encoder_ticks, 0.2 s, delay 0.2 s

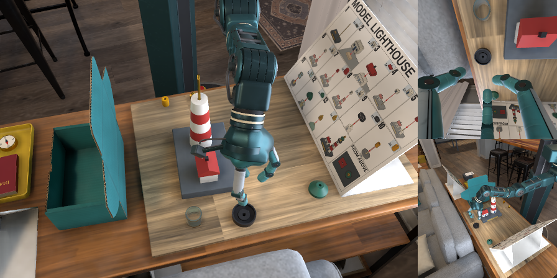R joints 70 73 38 -9 -71 -151, 311 -633 142, 17 -1 -99, 10 99 1, 46, tips 0 -54 152, 17 10 153, -17 10 153. Torso joints 501. Base. Camera 343 -1026 792, -18 57 -80, 96 29 -1
2849,2878,2480,1942,1237,327,46,0,-54,152,17,10,153,-17,10,153,501,0,0,2048

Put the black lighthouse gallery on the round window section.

2849,2886,2476,1942,1232,326,46,0,-55,153,18,10,153,-17,10,153,453,0,0,2048
